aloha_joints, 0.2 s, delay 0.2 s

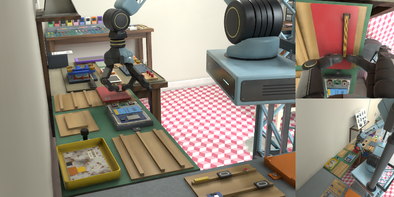R joints 80 49 60 128 -68 45 -166, 486 -260 33, 0 0 -100, -97 -25 0, 8, tips 0 -18 158, 30 109 170, 0 14 160, -30 111 168. Torso joints 477. Base. Camera 428 1025 442, -4 -94 -33, -100 5 -4
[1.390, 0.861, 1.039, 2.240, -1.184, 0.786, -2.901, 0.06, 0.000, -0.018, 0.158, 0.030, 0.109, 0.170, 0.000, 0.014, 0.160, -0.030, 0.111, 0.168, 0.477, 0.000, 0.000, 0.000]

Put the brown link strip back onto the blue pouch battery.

[1.405, 0.846, 1.060, 2.240, -1.156, 0.797, -2.921, 0.00, 0.000, -0.014, 0.156, 0.030, 0.111, 0.168, 0.000, 0.009, 0.158, -0.030, 0.103, 0.173, 0.477, 0.000, 0.000, 0.000]
